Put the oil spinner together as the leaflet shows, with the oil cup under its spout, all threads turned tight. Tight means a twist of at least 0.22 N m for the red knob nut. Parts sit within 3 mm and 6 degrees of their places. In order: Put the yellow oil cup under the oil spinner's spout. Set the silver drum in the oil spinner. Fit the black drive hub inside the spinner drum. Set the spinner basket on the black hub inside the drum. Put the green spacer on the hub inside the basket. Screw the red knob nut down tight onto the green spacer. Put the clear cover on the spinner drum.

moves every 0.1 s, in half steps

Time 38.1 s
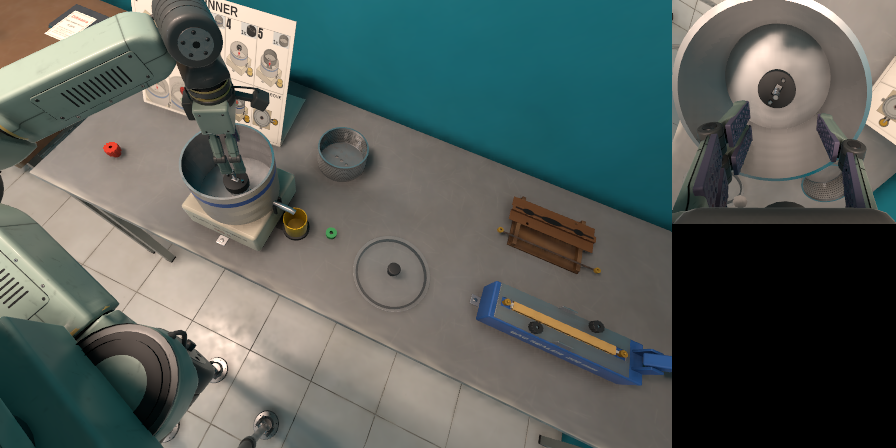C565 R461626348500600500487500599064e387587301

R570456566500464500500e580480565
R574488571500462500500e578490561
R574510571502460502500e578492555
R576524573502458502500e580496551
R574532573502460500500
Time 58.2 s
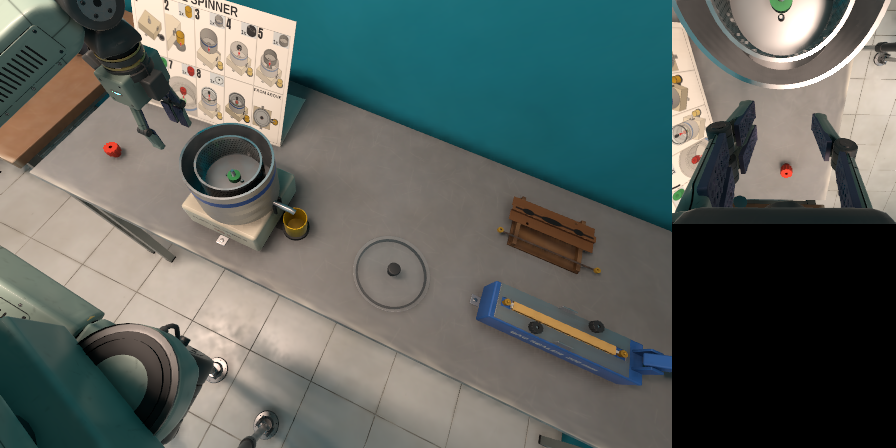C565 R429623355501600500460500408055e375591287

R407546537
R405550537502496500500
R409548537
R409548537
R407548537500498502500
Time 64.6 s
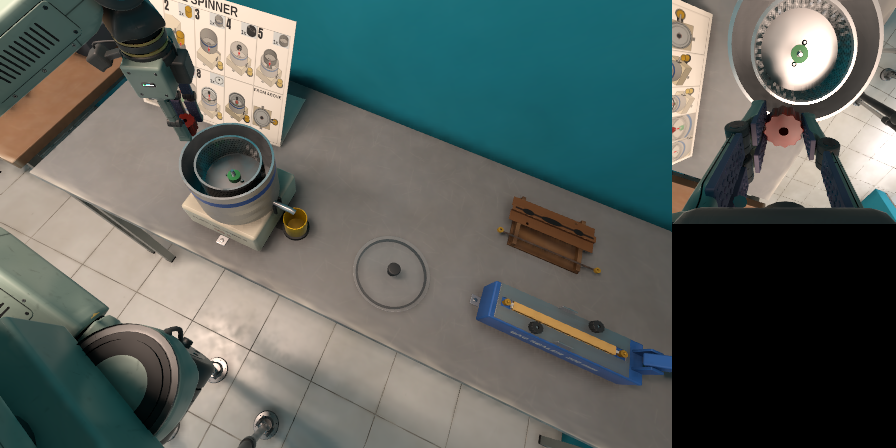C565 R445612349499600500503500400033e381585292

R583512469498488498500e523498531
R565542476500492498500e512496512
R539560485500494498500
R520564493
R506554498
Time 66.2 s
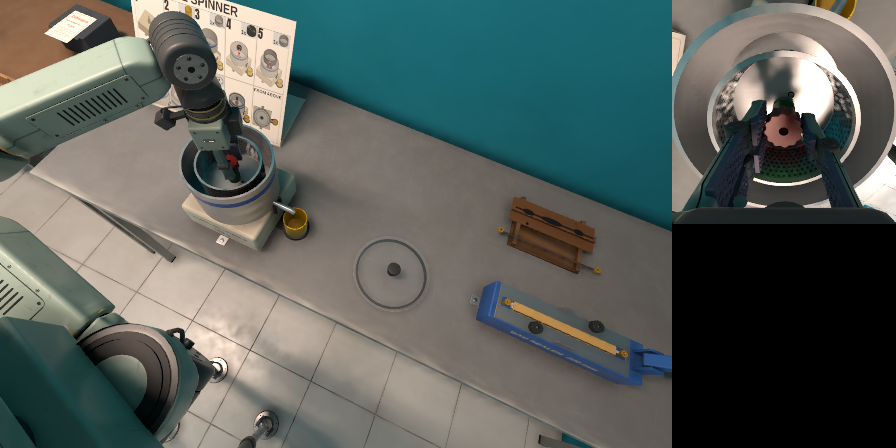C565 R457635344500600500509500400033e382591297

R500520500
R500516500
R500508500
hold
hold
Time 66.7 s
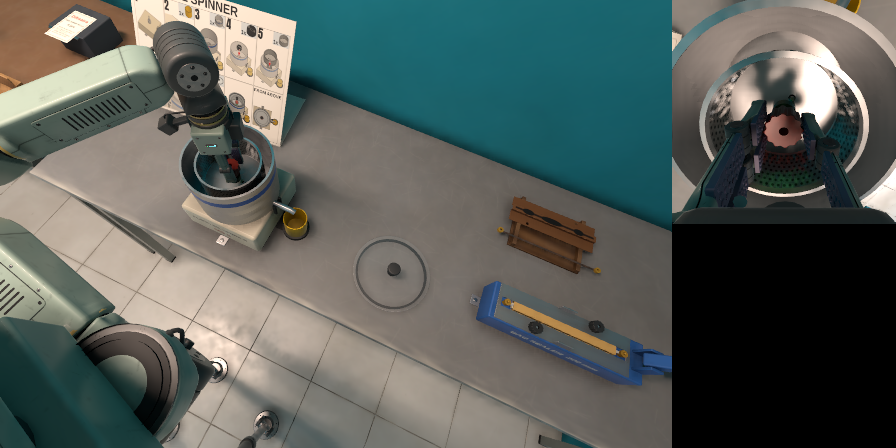C565 R457637344500600500509500400033e381593297

R500502500500546500500e500508504
R500502500500592500500e500512506
R500502500500616500500
R500502500500618500500e502510506
R500502500500616500500e502508506
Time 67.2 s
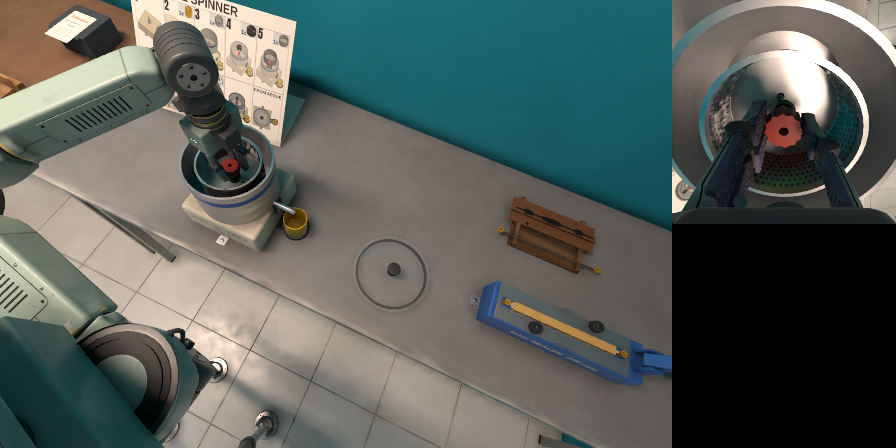C565 R457637344500600500432500426033e381596299

R500502500500618500500e500496498
R500502500500616500500e502498500
R500502500500616500500e502494498
R500502500500618500500e500504502
R500502500500618500500e500500500
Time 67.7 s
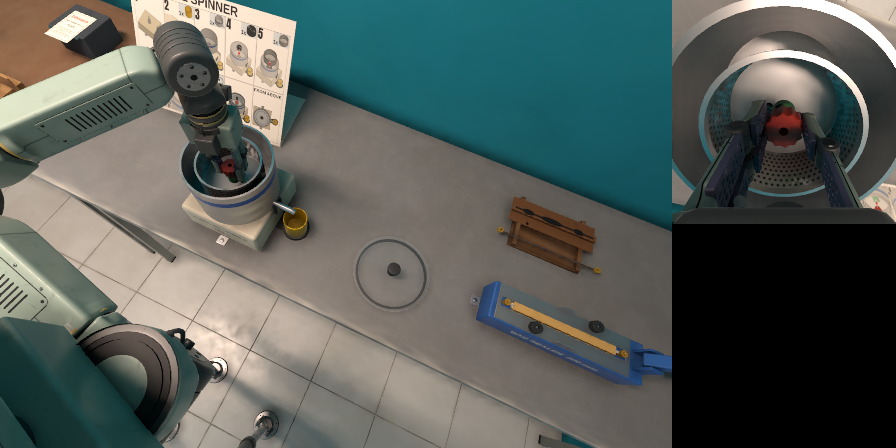C565 R457637344500600500402500521033e381595298

R500502500500616500500e500508504
R500502500500616500500e500500500
R500502500500618500500e500494498
R500502500500618500500e500496498
R500502500500618500500e500500500
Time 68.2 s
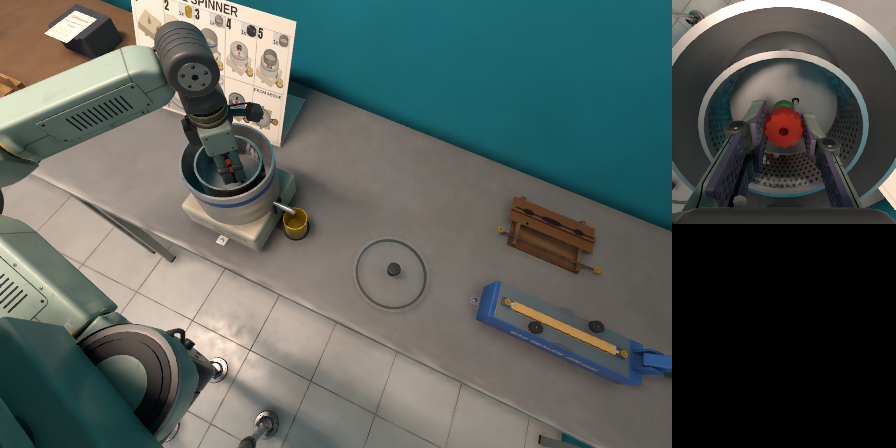C565 R457637344500600500469500595033e381595298

R500502500500614500500e500506502
R500502500500618500500e498502500
R500502500500616500500e498506502
R500502500500618500500e498502500
R500502500500616500500e498504500
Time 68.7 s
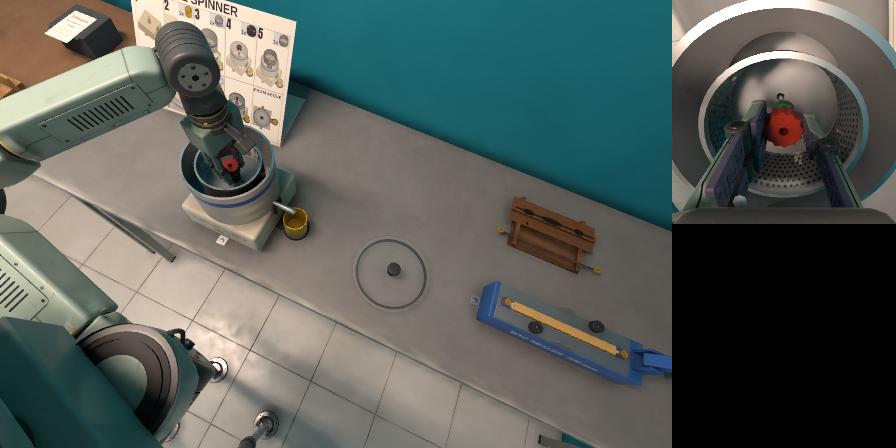C565 R457637344500600500567500575033e381596299

R500502500500618500500e498494494
R500502500500616500500e498504500
R500502500500616500500e498498498
R500502500500618500500e498508502
R500500500500614500500e500498498
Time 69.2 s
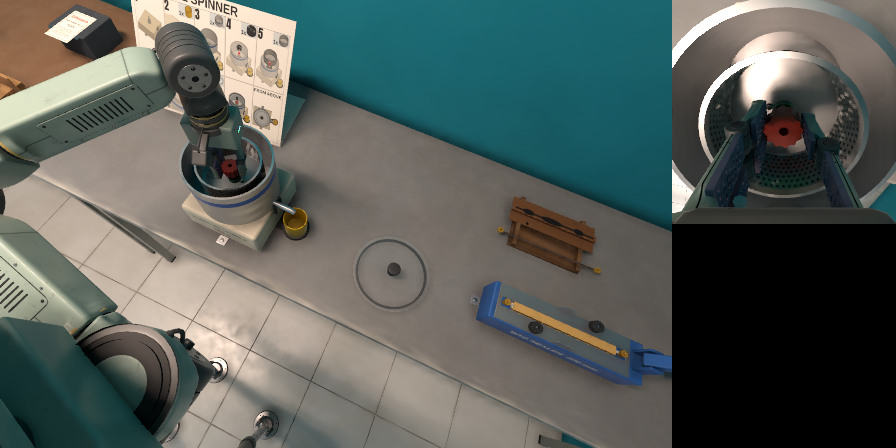C565 R457637344500600500598500480033e381595299

R500500500500608500500e500506502
R500500500500570500500
R500500500498528500500
hold
hold
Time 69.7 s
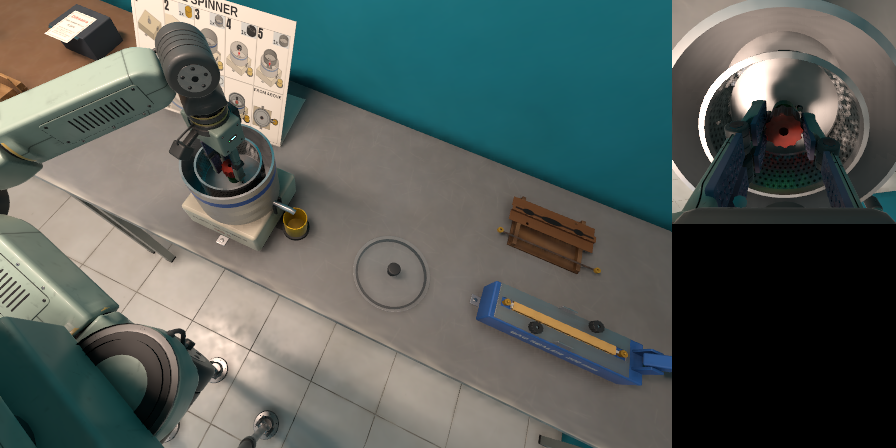C565 R457637344500600500581500442033e381597299

R500500500500500500511
hold
hold
hold
R500502500498492500500
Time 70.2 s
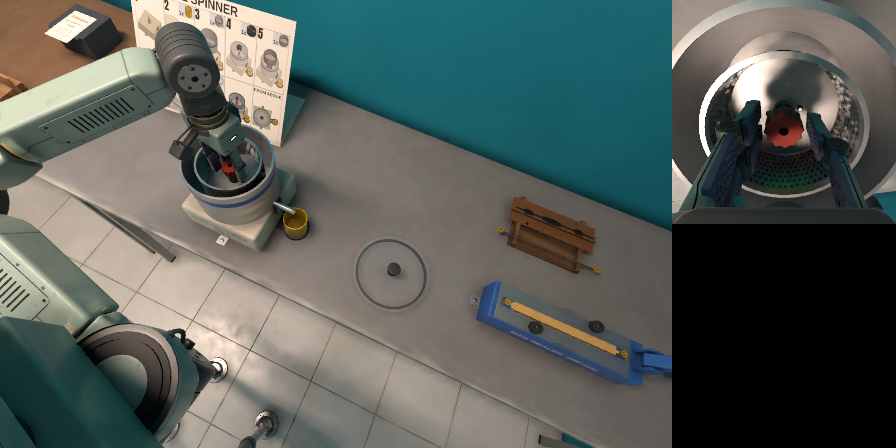C565 R457637344500600500582500442045e381597299

R500500500500454500500
R500500500500412500500e501460480
R500500500500388500500
R500500500500384500500
R500500500500384500500e502476488
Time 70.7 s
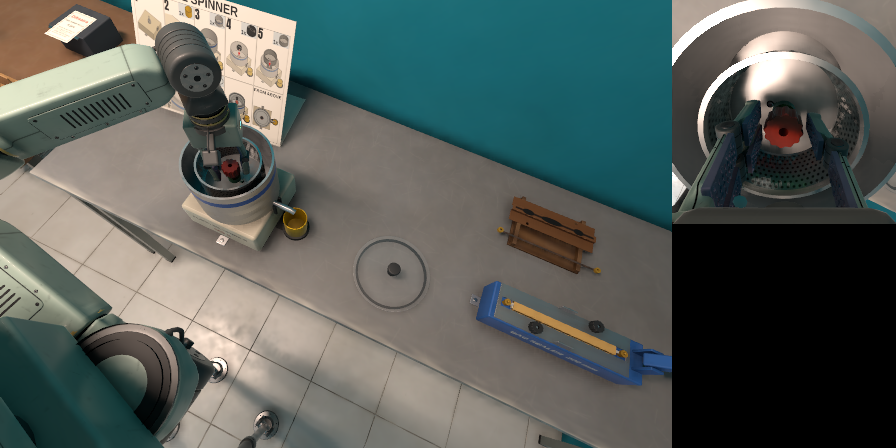C565 R457637344500600500598501521044e382588295

R500500500500386500500e500492494
R500500500500384500500e498500498
R500500500502384500500e498504500
R500498500502382500500e498502500
R498500500500384500500e498508502
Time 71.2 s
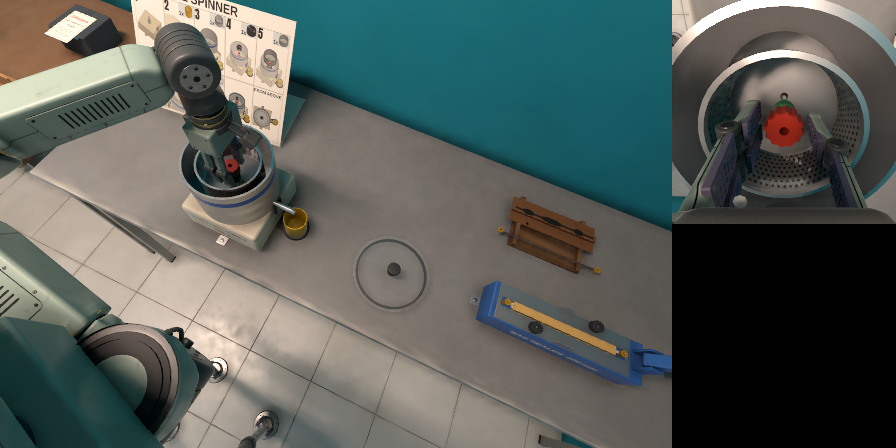C565 R457637344500600500530500595044e382587295

R500500500500386500500e498502500
R500500500500386500500e500504502
R500500500500382500500e500492496
R500500500500384500500e500496498
R500500500500384500500e500500500
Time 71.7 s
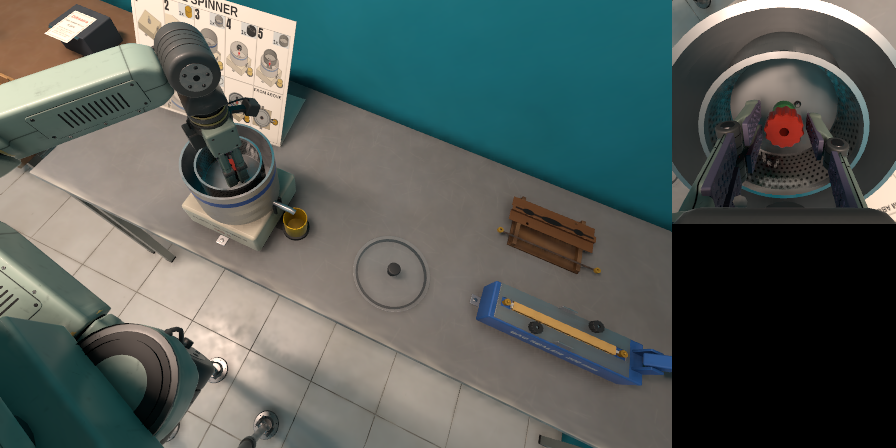C565 R457637344500600500433500574044e382587295

R500500500500382500500e500500500
R500500500500386500500e498506502
R500500500500384500500e500502500
R500500500500384500500e500504502
R500500500500382500500e500504502
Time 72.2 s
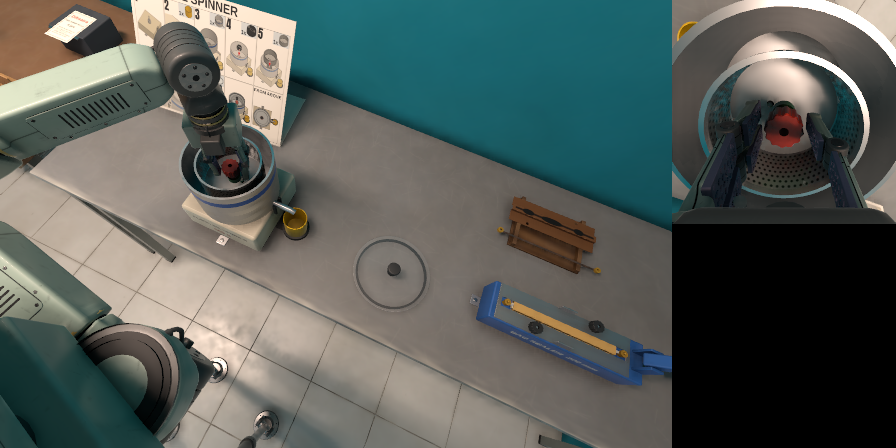C565 R457637344500600500402500480044e382587295

R500500500500386500500e500498500
R500500500500384500500e500496498
R500500500500386500500e502494498
R500500500500390500500e500508504
R500500500500430500500e500512506
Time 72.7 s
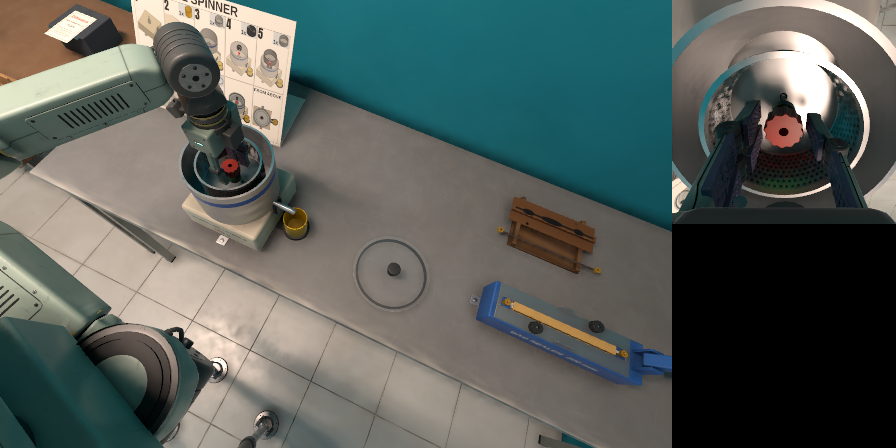C565 R457637344500600500463500407044e382588295

hold
hold
R500500500500500500479
hold
hold
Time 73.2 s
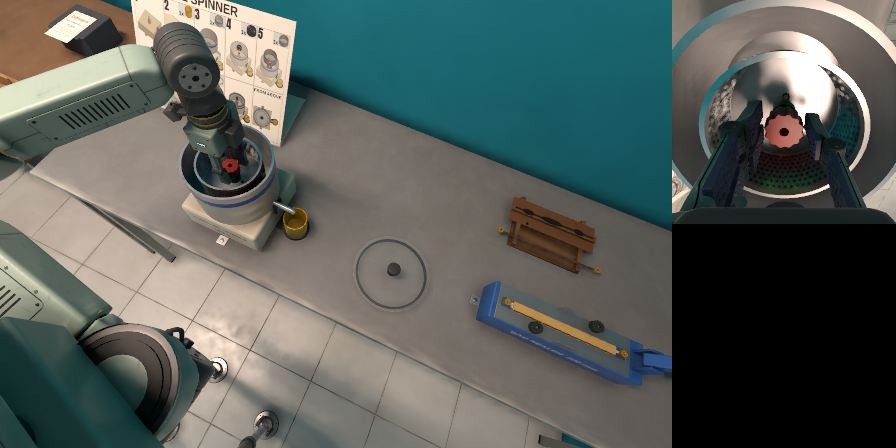C565 R457637344500600500468500405038e382589295

hold
hold
hold
hold
hold
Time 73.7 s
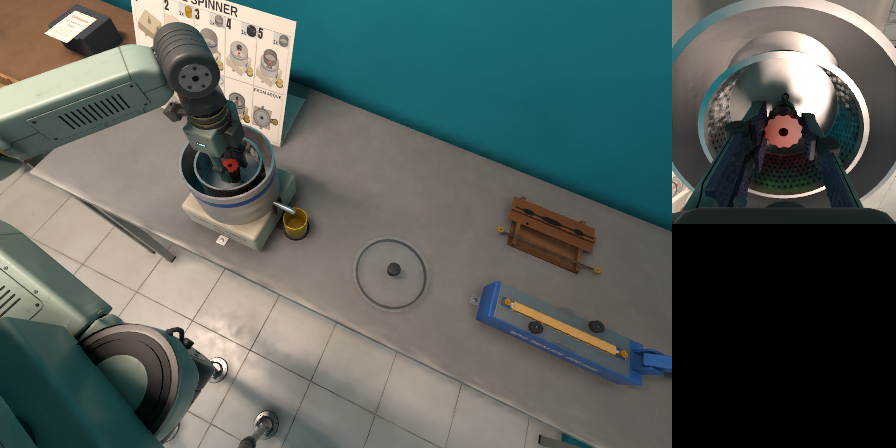C565 R457637344500600500468500405033e382589295

R500500500500508500500
R500500500500546500500
R500500500500590500500
R500500500500610500500
R500500500500614500500e500522512
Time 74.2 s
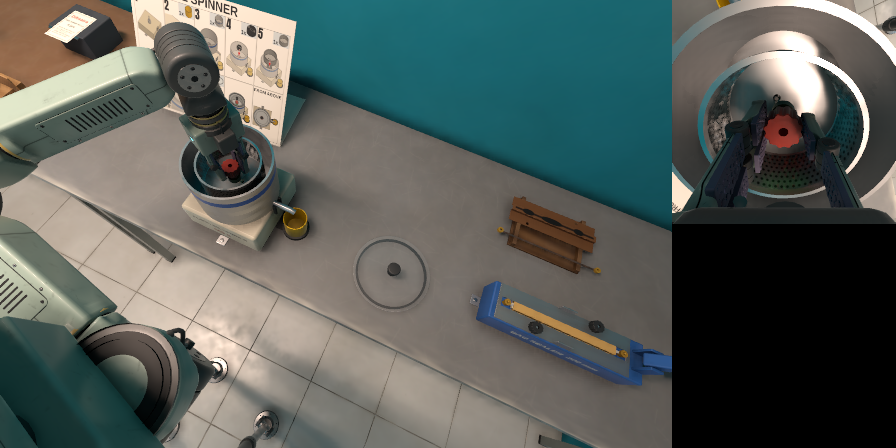C565 R457637344500600500418500443033e381595298

R500500500500614500500e500506504
R500500500500614500500e502496500
R500500500500616500500e502502502
R500500500500616500500e500500500
R502500500500616500500e502504504
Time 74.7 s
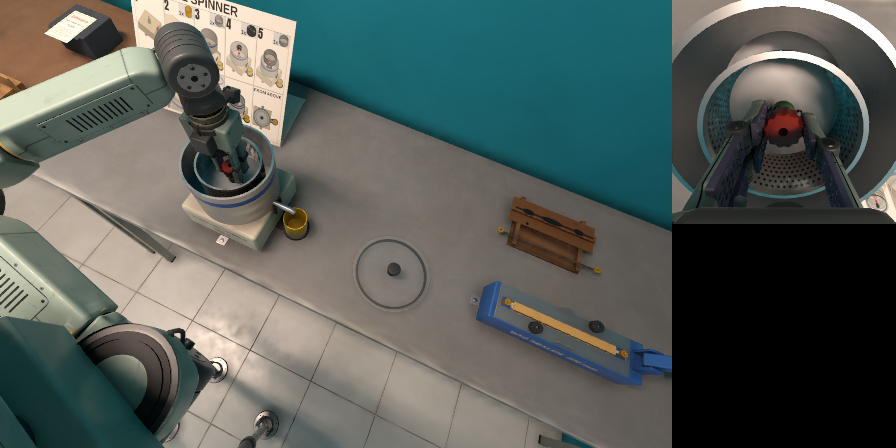C565 R457637344500600500409500541033e381596299

R502500500500616500500e500498500
R502500500500618500500e500492496
R500500500500618500500e500496498
R500500500500616500500e500500500
R500500500500614500500e500504502
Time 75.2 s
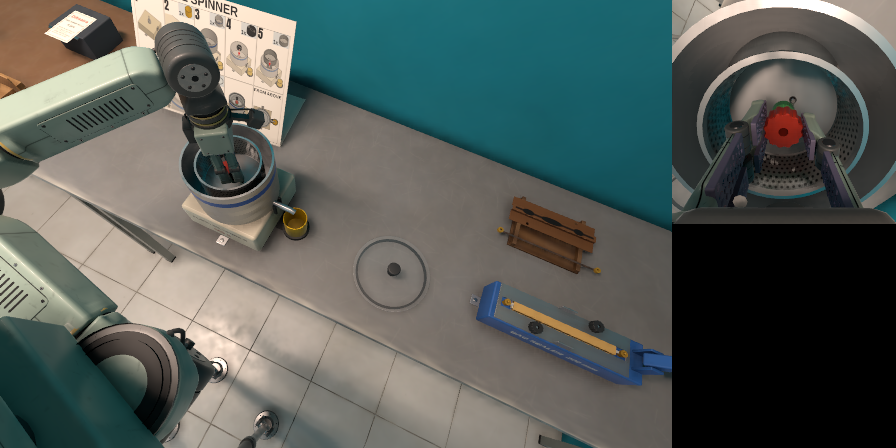C565 R457637344500600500489500599033e381595298

R500498498500618500500e500500500
R500498498500618500500e500504502
R500498498500616500500e500500500
R500498498500618500500e502502502
R500498498500618500500e500492496
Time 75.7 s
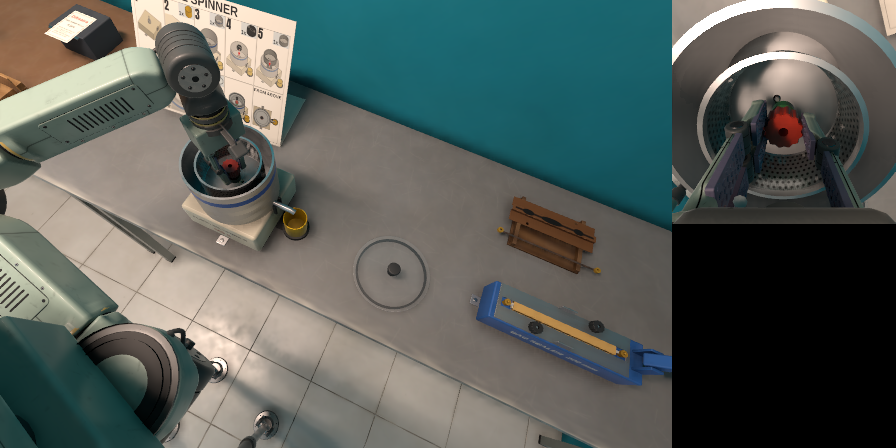C565 R457638344500600500581500559033e381596299

R500498500500616500500e500500500
R500498500500616500500e500496498
R500498500500618500500e500508504
R500498500500616500500e498498498
R500498500500610500500e500504502
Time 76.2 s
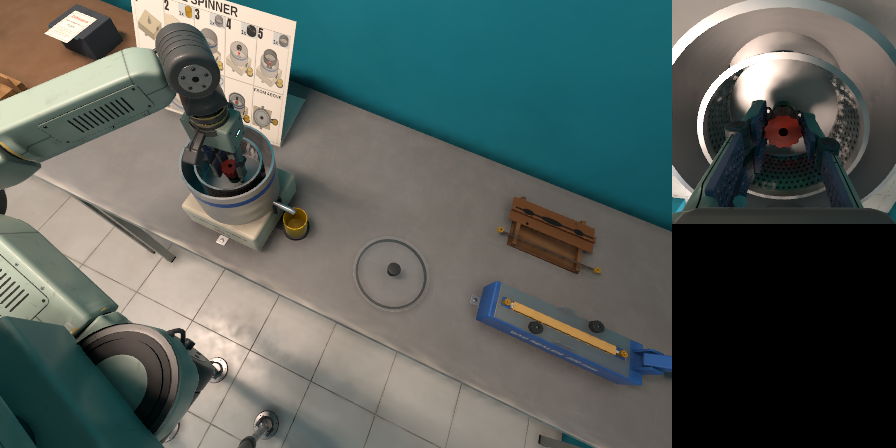C565 R457638344500600500592500461033e381596299

R500498500500572500500
R500498500500528500500
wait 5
R500496500
hold
hold
R500496500500500500512
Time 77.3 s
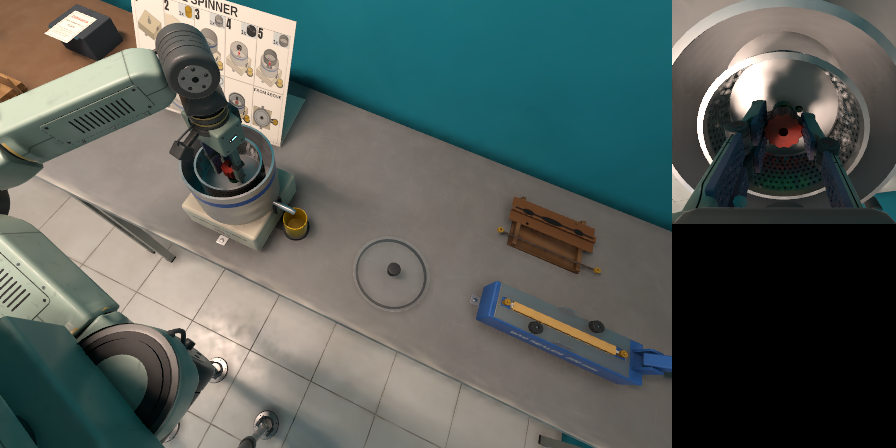C565 R457638344500600500581500442033e381597299

hold
hold
hold
R500500500500476500500
R500500500500430500500
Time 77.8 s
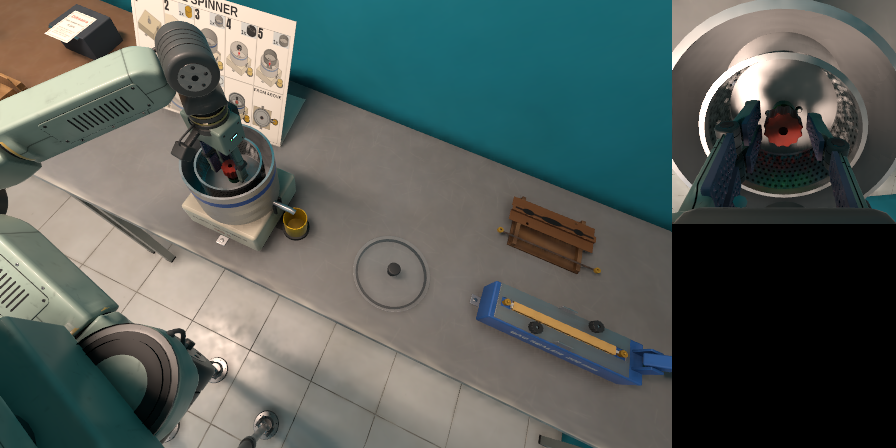C565 R457637344500600500588500452045e381596299

R500500500500396500500e503454478
R498500500500384500500
R498500500500386500500e502472486
R500500500500384500500e502482492
R500500500500384500500e500496498
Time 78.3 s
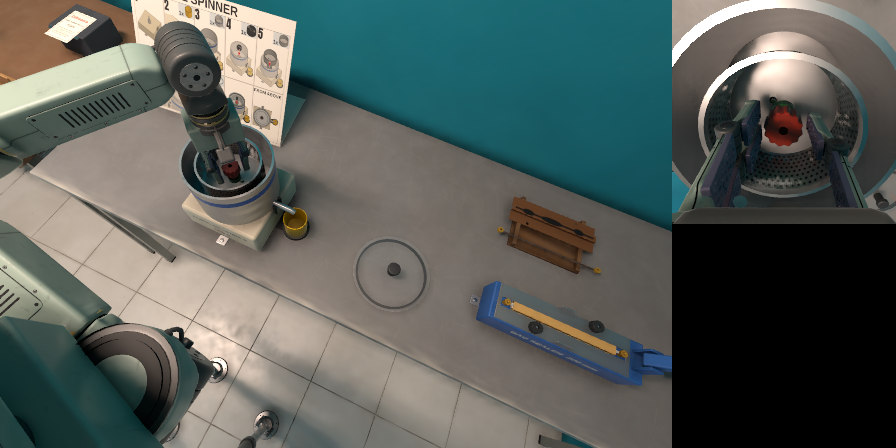C565 R457637344500600500591500541045e382587295

R500500500500384500500e500494496
R500500500500382500500e498504500
R500500500500384500500e498504500
R500500500500384500500e498502500
R500500500500384500500e498506502
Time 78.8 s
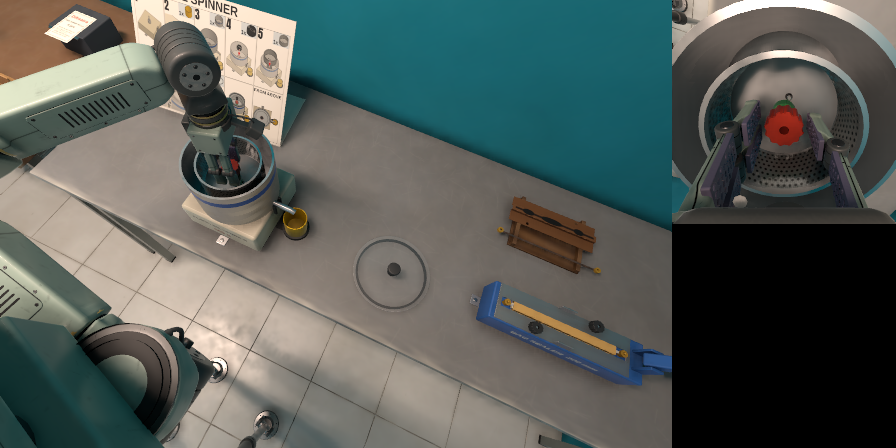C565 R457637344500600500500500600045e382587295

R500500500500382500500e500500500
R500500500500384500500e500504502
R500498500500382500500e502492496
R500500500500384500500e500498498
R500500500500382502500e500498500
